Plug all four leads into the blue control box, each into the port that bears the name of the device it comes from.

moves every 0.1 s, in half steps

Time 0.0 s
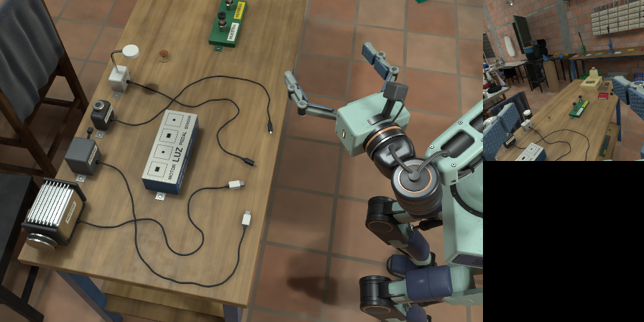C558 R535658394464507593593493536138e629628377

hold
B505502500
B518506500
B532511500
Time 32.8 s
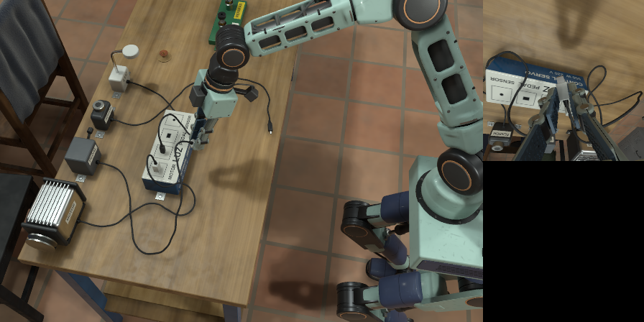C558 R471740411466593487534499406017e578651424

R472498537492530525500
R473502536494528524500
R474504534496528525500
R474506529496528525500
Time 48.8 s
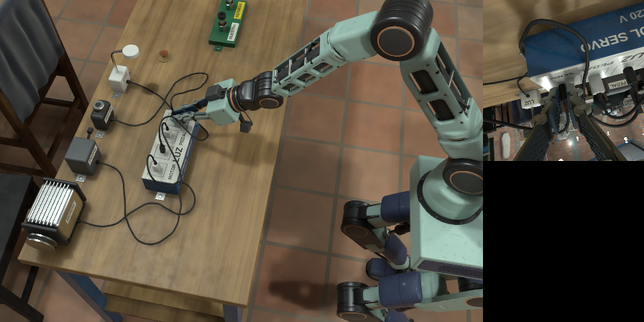C558 R458755439419556518478499402012e566649406

R505552498e484516505
Re484514505
R495506502499500497500
hold
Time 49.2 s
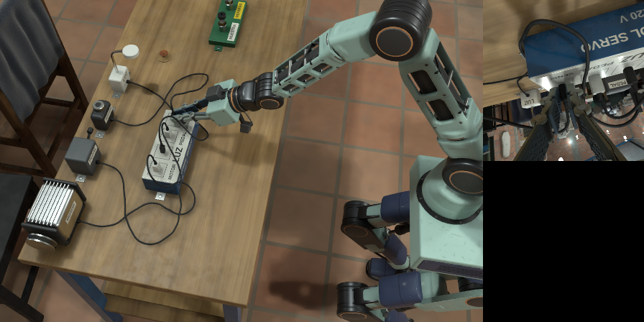C558 R458755439419556518478499402012e566649406

hold
R495506502500500500500
hold
hold
R497502501
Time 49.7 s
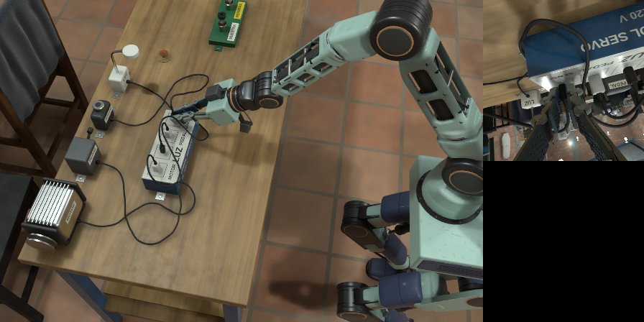C558 R458755439419556518478499402012e567649406

R497498501
R497496501
hold
hold
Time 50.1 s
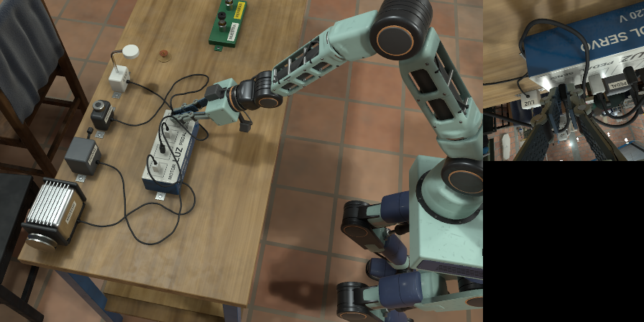C558 R457755439419557518478499402012e567649406

R497496501501500503522
hold
hold
hold
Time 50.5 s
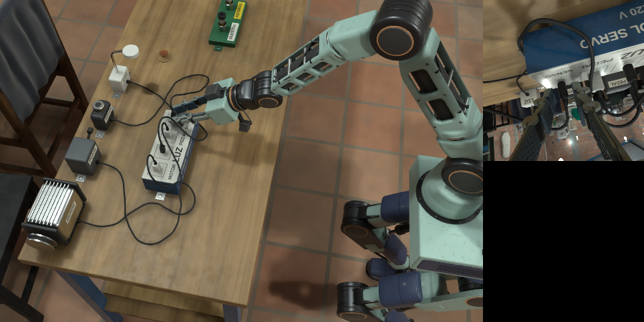C558 R457754439419555518478499402034e567648406

hold
hold
R510494498
R528480494
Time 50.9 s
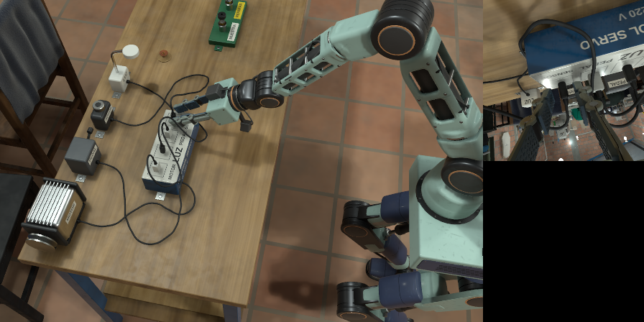C558 R458754439419556518478499402034e567648406

R546460490
R558442487
R564432485
R565426486
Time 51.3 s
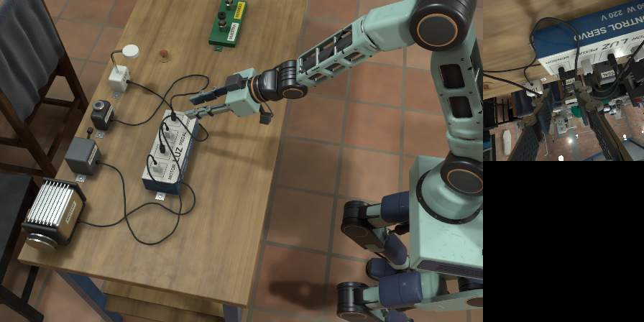C558 R471740436419555518478499402034e581639402

R561426486500500500526
R554436487
R541454490
R530466493
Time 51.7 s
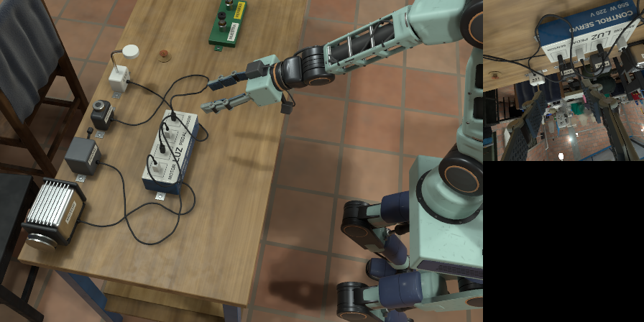C558 R482728434419555518478499403060e597631395

R518480496
R505492498
hold
R499500502
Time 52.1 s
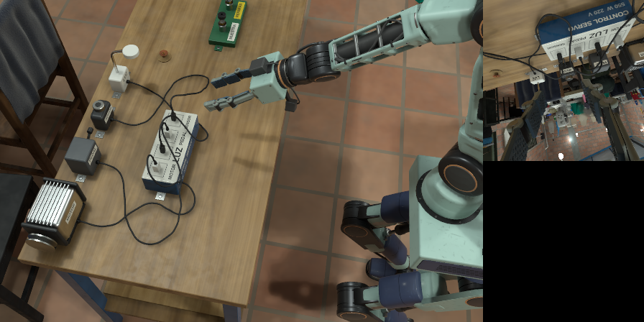C558 R484726434419555518478499402060e600630393

hold
hold
hold
hold
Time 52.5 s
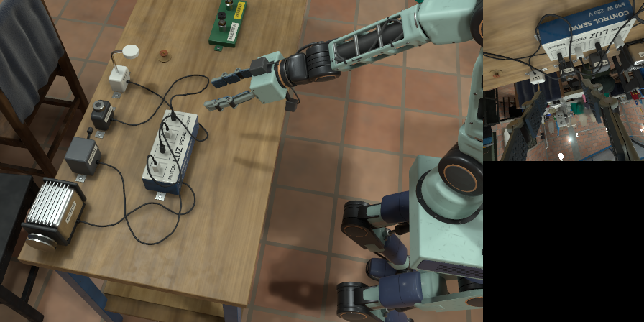C558 R484726434419555518478499402060e600630393

hold
hold
hold
hold
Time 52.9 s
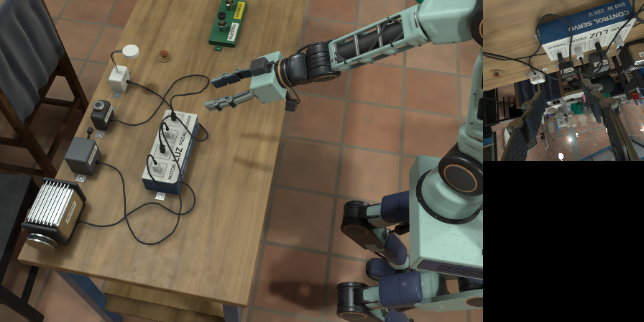C558 R484726434419555518478499402060e600630393

done
